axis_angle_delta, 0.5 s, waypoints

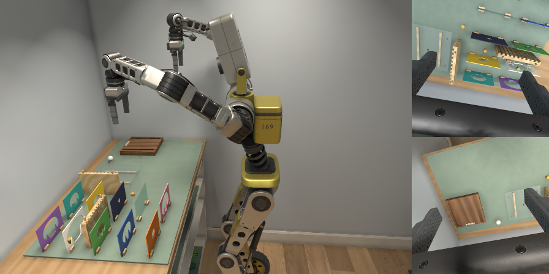R 347 -206 532, 0 0 -100, 0 100 0, 110. L 500 197 430, 0 0 -100, 0 100 0, 110. Base. Camera 8 1332 860, 13 -90 -41, -99 -12 -4

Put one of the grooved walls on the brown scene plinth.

right position: 0.0 0.1 0.0; rotation: 0.32 -0.91 -0.25 0.1
left position: 0.0 0.0 0.0
base: 0.0 0.0 18.4
